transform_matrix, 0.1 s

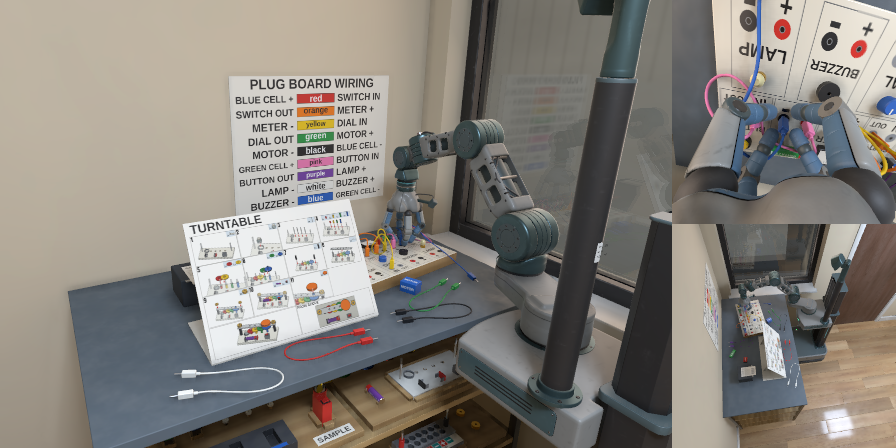R 664 -69 63, 0 0 -100, 42 91 0, 31, tips 0 -25 158, 26 0 157, 0 24 156, -24 0 156. Base. Camera -468 866 610, 81 -49 -33, -51 -86 2
matrix: -0.910 0.416 0.001 0.664 0.416 0.910 0.004 -0.069 0.000 0.004 -1.000 0.063; gripper: 0.031; thumb: 0.000 -0.025 0.158; index: 0.026 0.000 0.157; middle: 0.000 0.024 0.156; ring: -0.024 0.000 0.156
base: 0.000 0.000 0.000

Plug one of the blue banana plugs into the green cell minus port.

matrix: -0.910 0.415 0.002 0.666 0.415 0.910 0.002 -0.067 -0.001 0.003 -1.000 0.070; gripper: 0.035; thumb: 0.000 -0.025 0.157; index: 0.025 0.000 0.157; middle: 0.000 0.029 0.157; ring: -0.029 0.000 0.157
base: 0.000 0.000 0.001
